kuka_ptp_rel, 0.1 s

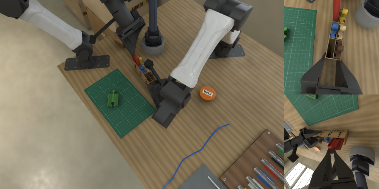R joints 96 -32 134 51 113 -25, 122 -95 120, 34 45 -82, -81 -30 -50, 10. L joints 43 37 92 66 54 64, 216 -26 29, -56 -28 -78, -44 90 -1, 32. Camera 594 -69 647, -48 0 -88, 7 100 -4

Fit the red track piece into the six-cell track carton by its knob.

R: PTP_REL {A1 -0.42, A2 3.05, A3 -1.98, A4 1.27, A5 -0.54, A6 -0.40}
R: GRIP(6.7)
L: GRIP(30.9)
